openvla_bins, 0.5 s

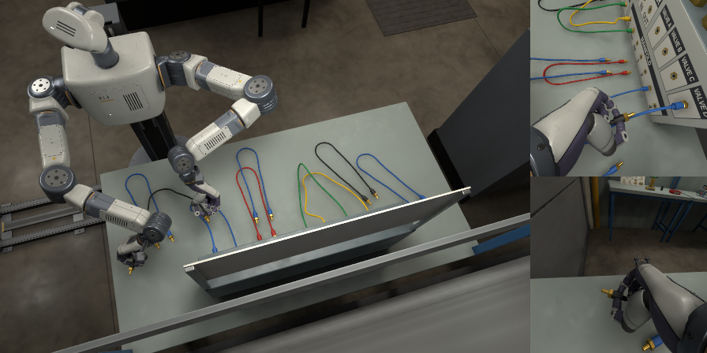R -446 301 1275, -5 77 63, -99 -14 8, 2, tips 19 33 106, 18 57 108, 6 44 65, -10 41 58, -22 40 52. L -201 134 1253, -19 94 30, -80 2 -60, 3, tips 19 -33 106, 18 -57 108, 7 -45 62, -10 -42 56, -22 -42 51. Base. Camera 1350, 2 -39 -92

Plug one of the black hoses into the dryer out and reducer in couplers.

135 82 64 115 161 68 0 128 130 126 129 127 126 128 129 127 128 130 126 128 128 128 96 126 52 134 148 140 0 128 128 128 128 128 128 128 128 128 128 128 128 128 128 128 128 128 128
